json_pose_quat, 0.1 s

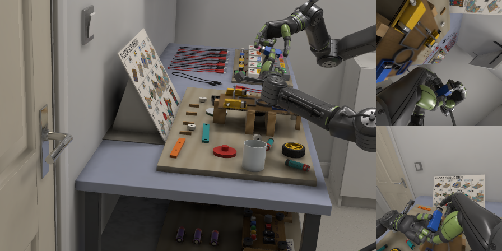R 503 -15 1090, 13 74 -66, 98 1 21, 54, tips 15 -1 125, 15 94 125, 6 43 74, -10 40 66, -21 39 60. L 501 2 1073, -12 -75 65, -15 66 73, 17, tips 15 -31 124, 23 -63 125, 7 -63 125, -10 -43 56, -22 -42 51. Base. Camera 598 1779 1453, 8 -94 -34, -99 -10 6
{"right": {"position": [0.503, -0.015, 1.090], "rotation": [0.222, -0.608, -0.677, -0.351], "gripper": 0.054, "thumb": [0.015, -0.001, 0.125], "index": [0.015, 0.094, 0.125], "middle": [0.006, 0.043, 0.074], "ring": [-0.010, 0.040, 0.066], "little": [-0.021, 0.039, 0.060]}, "left": {"position": [0.501, 0.002, 1.073], "rotation": [0.908, 0.408, -0.089, 0.045], "gripper": 0.017, "thumb": [0.015, -0.031, 0.124], "index": [0.023, -0.063, 0.125], "middle": [0.007, -0.063, 0.125], "ring": [-0.010, -0.043, 0.056], "little": [-0.022, -0.042, 0.051]}, "base": [0.000, 0.000, 0.000]}

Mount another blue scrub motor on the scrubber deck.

{"right": {"gripper": 0.038, "thumb": [0.015, 0.011, 0.125], "index": [0.015, 0.081, 0.125]}, "left": {"position": [0.501, 0.001, 1.073], "gripper": 0.002, "thumb": [0.017, -0.051, 0.117], "index": [0.021, -0.052, 0.121], "middle": [0.006, -0.053, 0.121], "little": [-0.021, -0.041, 0.051]}}
